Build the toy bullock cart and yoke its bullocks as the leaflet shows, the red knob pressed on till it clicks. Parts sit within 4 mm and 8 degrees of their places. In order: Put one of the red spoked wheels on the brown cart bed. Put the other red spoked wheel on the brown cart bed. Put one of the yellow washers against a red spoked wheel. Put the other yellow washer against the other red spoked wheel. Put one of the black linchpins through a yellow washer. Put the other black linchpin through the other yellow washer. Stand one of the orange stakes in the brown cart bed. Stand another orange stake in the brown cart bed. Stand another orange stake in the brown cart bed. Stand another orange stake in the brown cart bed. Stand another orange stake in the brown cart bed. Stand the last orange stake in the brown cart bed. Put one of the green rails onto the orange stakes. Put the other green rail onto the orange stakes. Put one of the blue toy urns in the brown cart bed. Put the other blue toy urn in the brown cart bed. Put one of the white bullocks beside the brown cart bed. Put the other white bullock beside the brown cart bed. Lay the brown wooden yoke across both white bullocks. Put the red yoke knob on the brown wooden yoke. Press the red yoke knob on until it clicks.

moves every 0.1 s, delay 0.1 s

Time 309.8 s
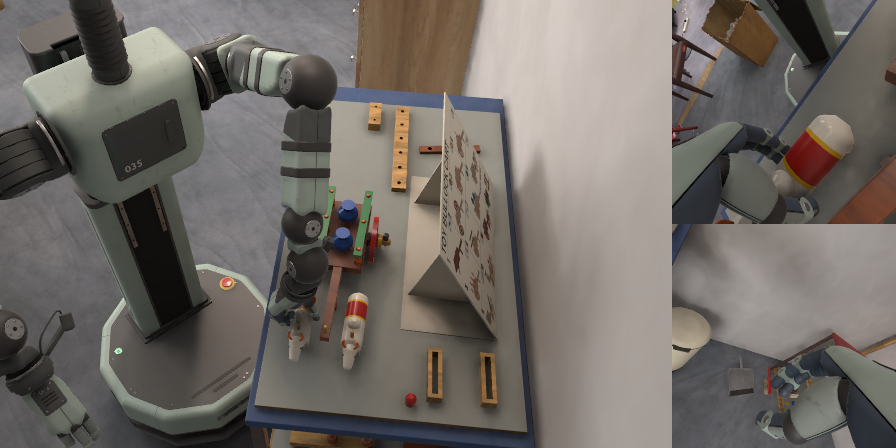C551 R408746345506600494569492428024t513521605i520557605m506558605r492534555e323689385 L487775412539592493591460485045t513490604i520432605m506432606r492466555e493667456

L490474506
L493474511500499500500
L502474524499497501500
L510476538499496502500
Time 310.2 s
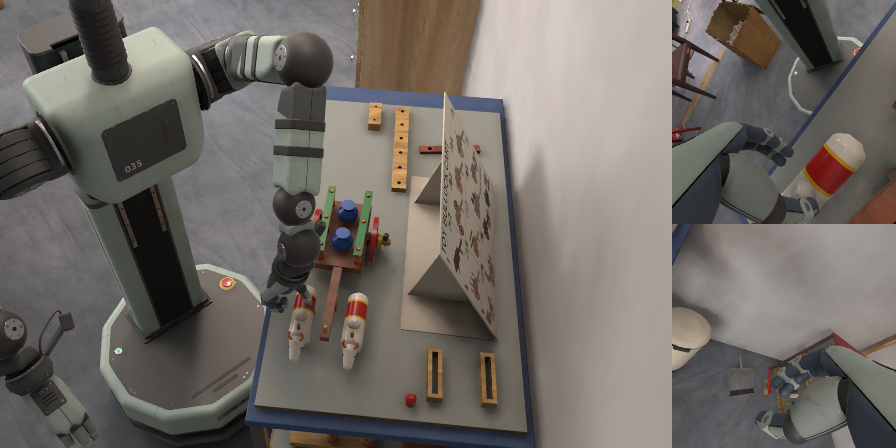C551 R407746345506600494569491428024t513521605i520557605m506558605r492534555e323689385 L485764417539592493591460487045t513490604i520432605m506432606r492466555e492658462

L516476547500495502500
L518476550500494502500
L518477551500492502500e513482552
L518480551499491502500
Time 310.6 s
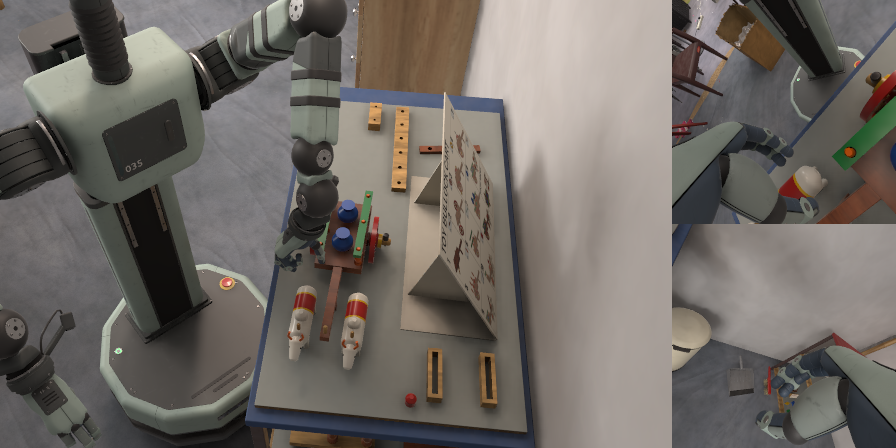C551 R408746345506600494569491428024t513521605i520557605m506558605r492534555e323689385 L492754436537593496593463495045t513490604i520432605m506432606r492466555e498648482

L521484551499489503500
L523486552499487503500
L524489552499485503500
L524492550499484503500
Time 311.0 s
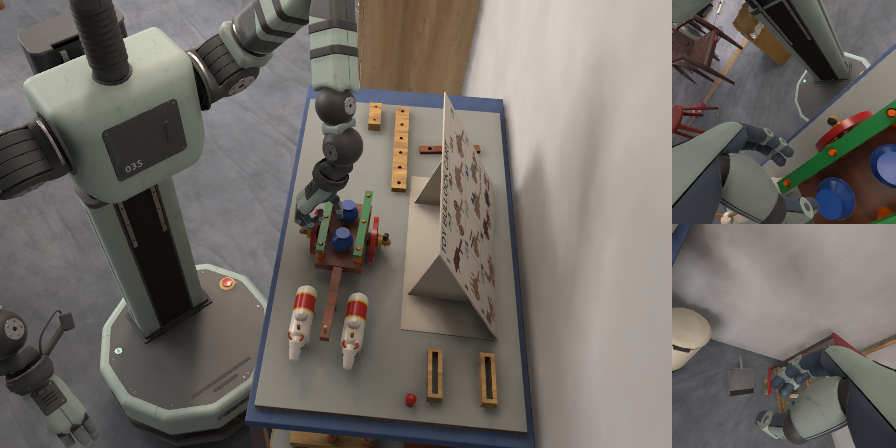C551 R408746345506600494569491428024t513521605i520557605m506558605r492534555e323690385 L502748457533594500593467513045t513490604i520432605m506432606r492466555e502645507

L520495541499487503500
L515496531500490503500
L512497526500492502500
L513498526500491502500e481484498
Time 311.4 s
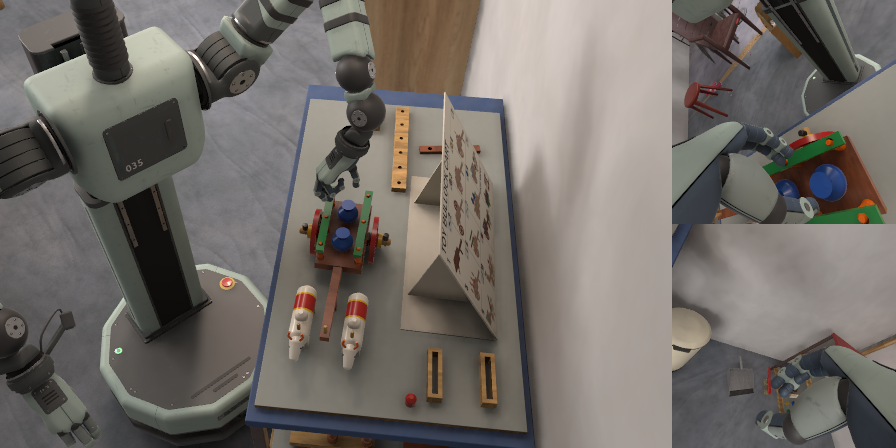C551 R408746345506600494569491428024t513521605i520557605m506558605r492534555e324689385 L509747471529596504591471528045t513490604i520432605m506432606r492466555e501647523

L517496535499488502500e469471479
L523492545499485502500e470474477
L525492551498484503500e483488490
L526494553498483503500e495497499
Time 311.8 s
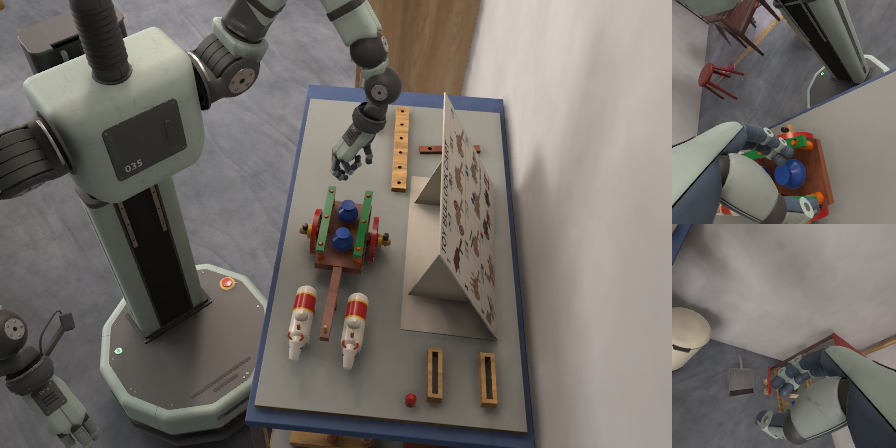C551 R407746345506600494569492428024t513521605i520557605m506558605r492534555e324689385 L517744487524597508585476546045t513490604i520432605m506432606r492466555e490637517

L527495553498483503500e503502504
L528496553498482504500e510507505
L528499550498482504500e517513508
L530503546498481504500e522518513
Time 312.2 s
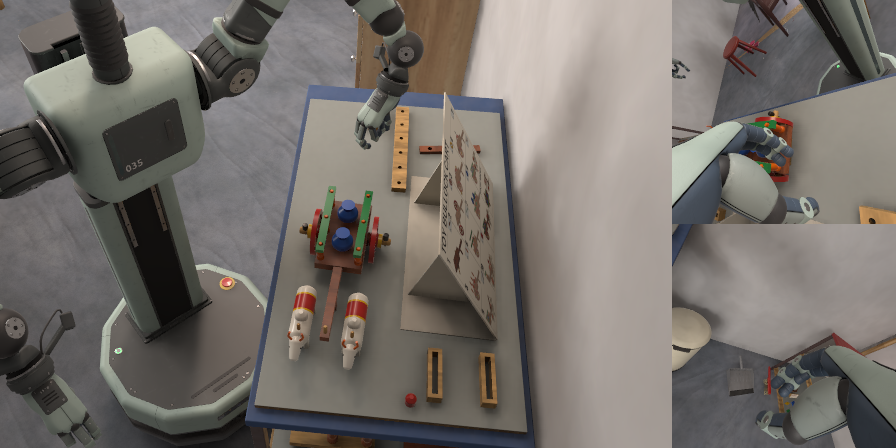C551 R408746345506600494569492428024t513521605i520557605m506558605r492534555e324689385 L529743508516598509572482567045t513490604i520432605m506432606r492466555e493640519

L532509539498481503500e526524518
L533514534497481503500e527530522
L534519528497481503500e527535524
L535522523497481502500e526539525
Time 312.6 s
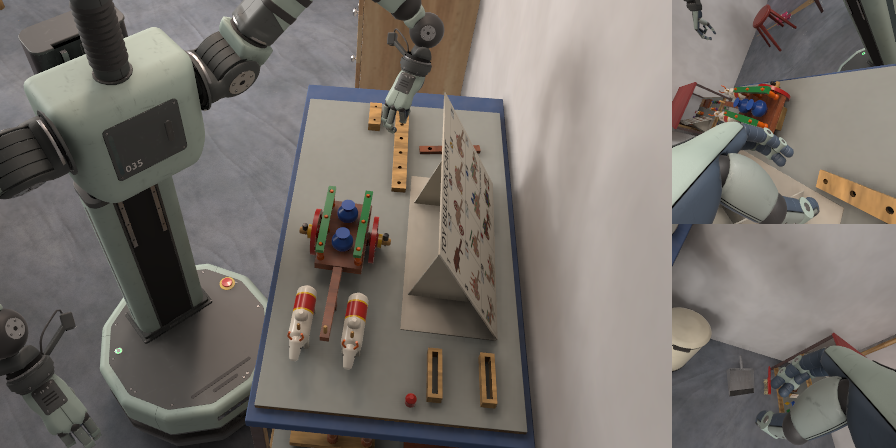C551 R408746345506600494569492428024t513521605i520557605m506558605r492534555e324690385 L543748522509599509551488585045t513490604i520432605m506432606r492466555e504652528

L536524520497481502500e523542526
L536525519496481502500e520547527
L536525520496481502500e516551527
L536525520496481501500e511554526
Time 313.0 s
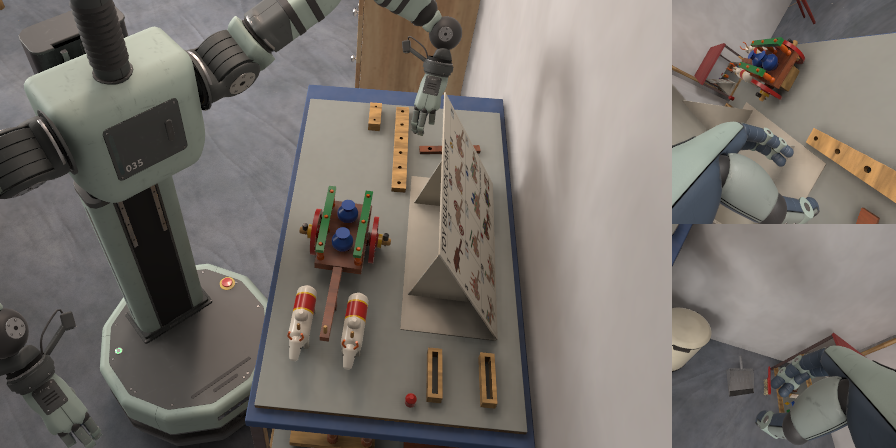C551 R408746345506600494569491428024t513521605i520557605m506558605r492534555e324689385 L559759530503600506527494596045t513490604i520432605m506432606r492466555e513671539

L534524519497481501500e507555522
L532522517497483501500e504558520
L526517514498486501500
L519512511498489501500
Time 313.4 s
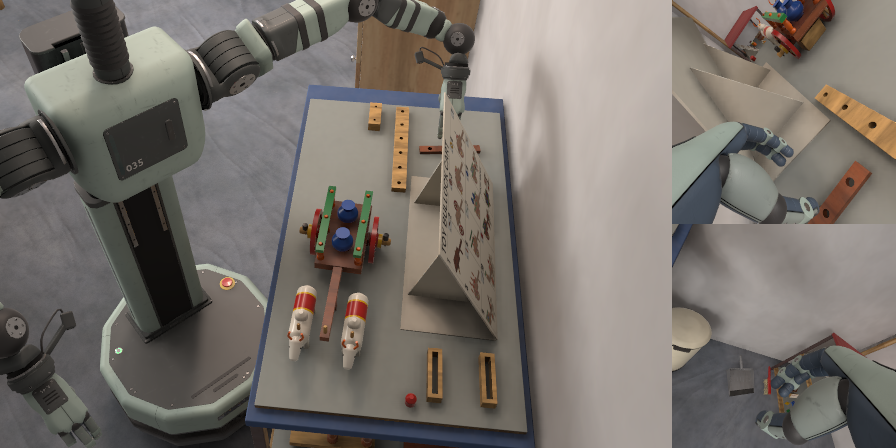C551 R408746345505600494569492428024t513521605i520557605m506558605r492534555e324689385 L572768536499600502503498600045t513490604i520432605m506432606r492466555e515694547

L510505506499494500500
L503501503
hold
hold
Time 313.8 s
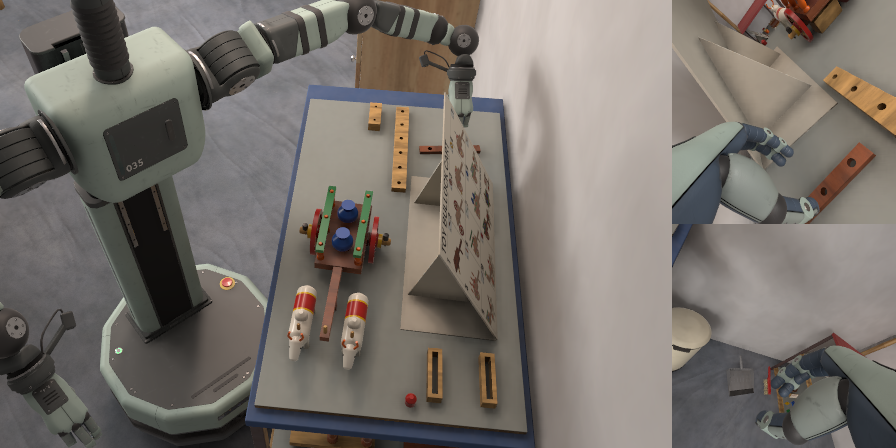C551 R408746345506600494569491428024t513521605i520557605m506558605r492534555e324689385 L575770538498600501498499600045t513490604i520432605m506432606r492466555e515698548

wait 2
L498498499
hold
L498498499
hold
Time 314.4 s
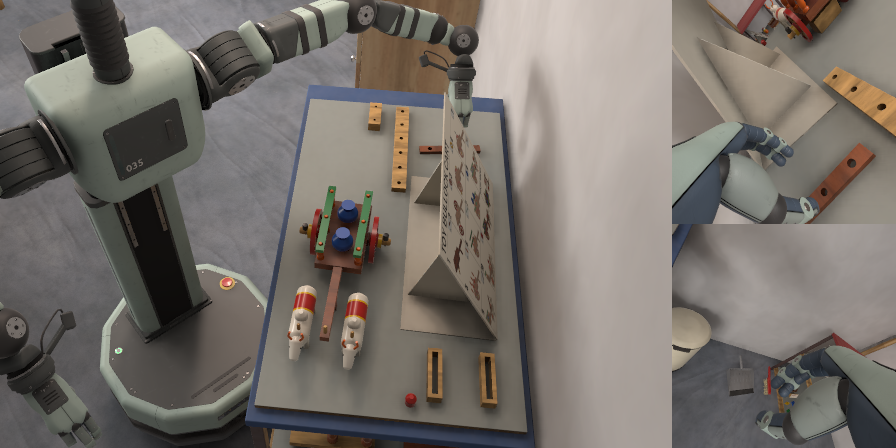C551 R408746345506600494569491428024t513521605i520557605m506558605r492534555e324689385 L575770537498600501498499600045t513490604i520432605m506432606r492466555e515697548

hold
L499499500500499500500
hold
B500497501
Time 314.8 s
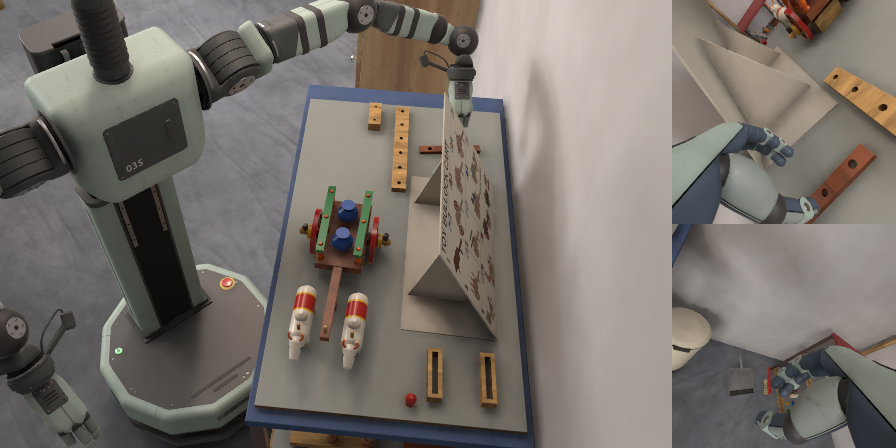C551 R408746345506600493569491428024t513521605i520557605m506558605r492534555e324689385 L575770537498600501497499600045t513490604i520432605m506432606r492466555e515697548

B500496502
hold
hold
hold
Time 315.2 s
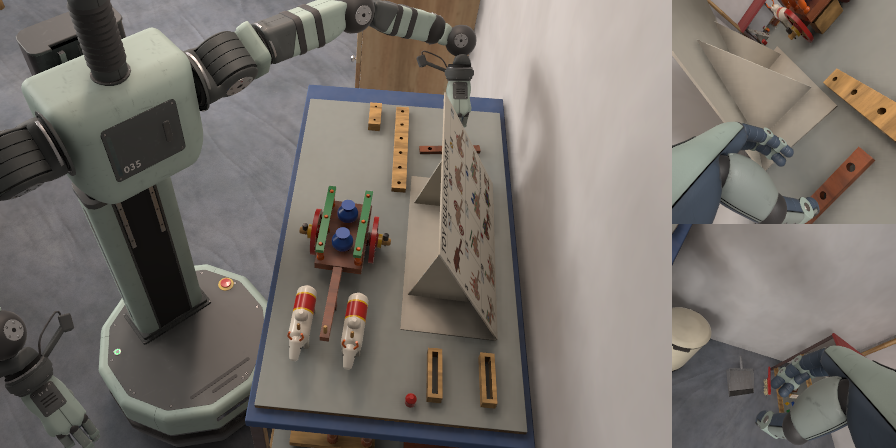C551 R407746344506600494569491428024t513521605i520557605m506558605r492534555e323689384 L574769537499600501497499600045t513490604i520432605m506432606r492466555e514697548

hold
hold
hold
Lt500499500i500501500m500501500
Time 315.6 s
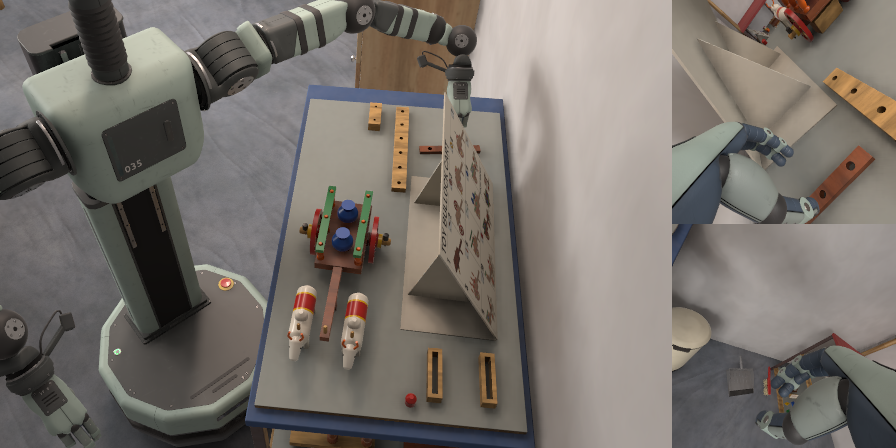C551 R408746345506600493569491428024t513521605i520557605m506558605r492534555e323689384 L574770537498600501497499600045t513490604i520432605m506432606r492466555e514697548

L498501500t500495500i500504500m500505500
L498514500i500505500
L498527500t500495500i500505500m500505500
L498529501t500499500i500501500m500501500
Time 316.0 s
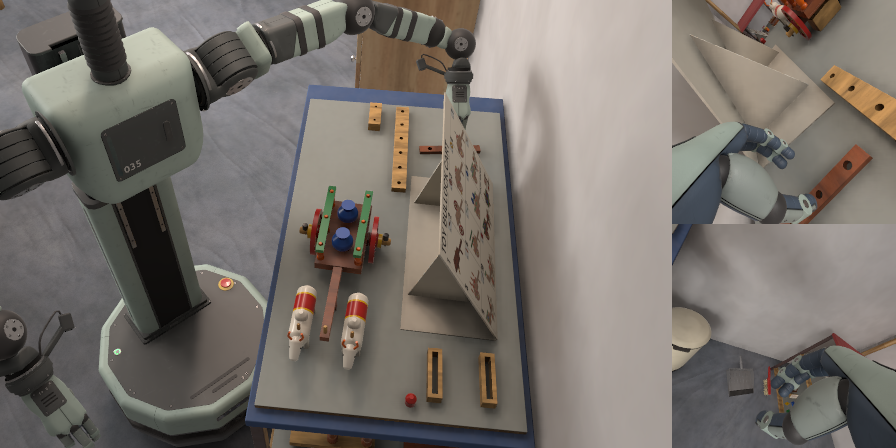C551 R408746344506600494569491428024t513521605i520557605m506558605r492534555e323689384 L573775537498600501497499600036t513485604i520437605m506437605r492466555e514699548

L498522501t500496499i500502499m500503499
L499511501t499500500i500501500m500501500
Lt500499500
Lt500496500i500502500m500502500
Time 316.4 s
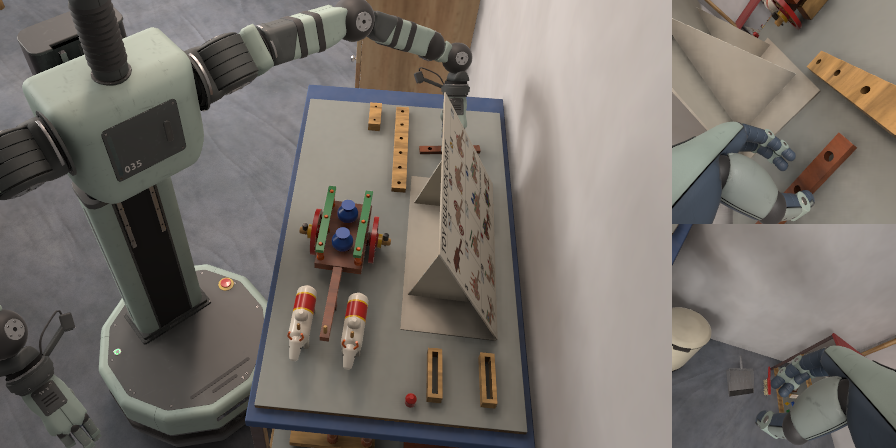C551 R408746344506600494569492428024t513521605i520557605m506558605r492534555e323689384 L573782537498600501497499600033t512484604i520438605m506438605r492466555e514702548

Lt500499500i500501500m500501500
L499500500t500498500i500501500m500502500
L499505500500500499500t500501500m500499500
L499509500
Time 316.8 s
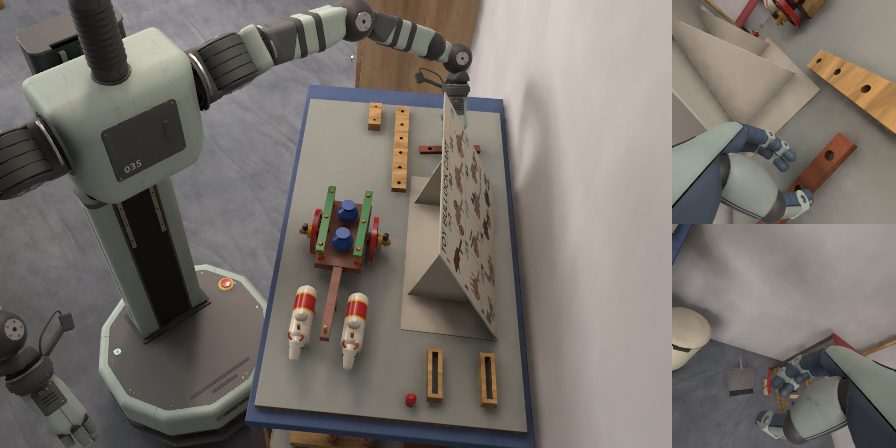C551 R408746344506600494569491428024t513521605i520557605m506558605r492534555e323689384 L573783537499600501497499600030t513482604i520439605m506440605r492466555e514702548

L500510500
L499509501i500499500
L499506501
L499502501
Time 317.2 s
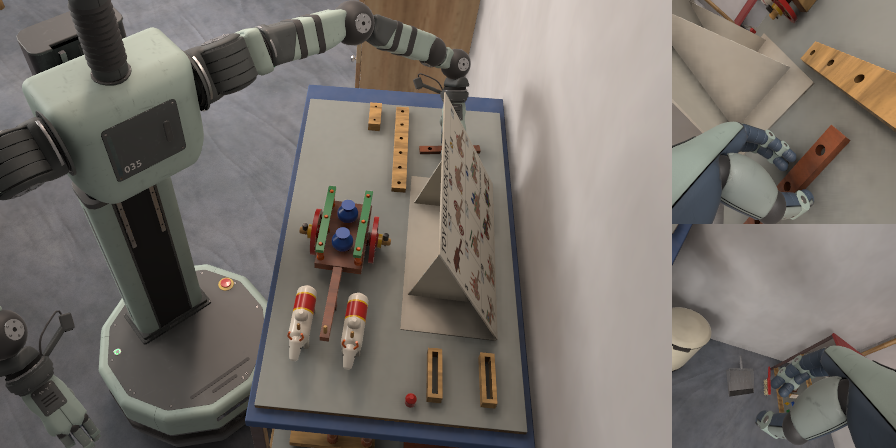C551 R408746344506600494569492428024t513521605i520557605m506558605r492534555e323689384 L574787537499600501497499600031t513482604i520439605m506439605r492466555e514705548

hold
L499499500i500501500m500501500
Lt500496500i500504500m500505500
Li500505500
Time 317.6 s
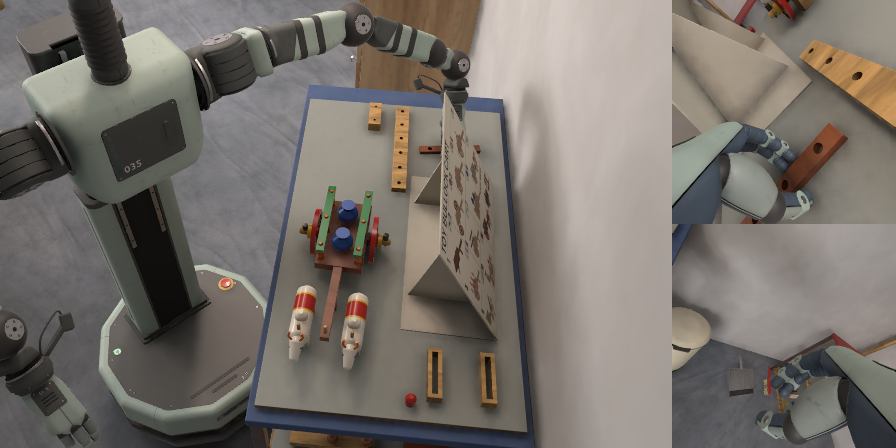C551 R408746344506600494569491428024t513521605i520557605m506558605r492534555e323689384 L574787538499600501497499600030t513482604i520440605m506440605r492466555e514705548

Lt500496500i500505500m500505500
Lt500496500i500505500m500505500
Li500505500m500505500
Lt500497500i500505500m500505500
